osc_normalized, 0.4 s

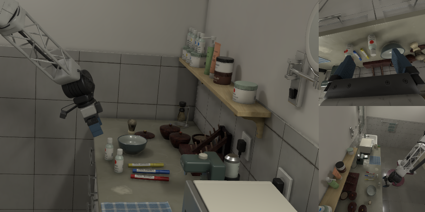R 628 580 130, 43 0 -90, 0 100 0, 94. Camera 546 -1101 713, 18 95 -27, 98 -16 9

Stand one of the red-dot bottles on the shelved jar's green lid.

[0.140, 0.003, -0.217, 0.000, 0.000, 0.000, -0.28]
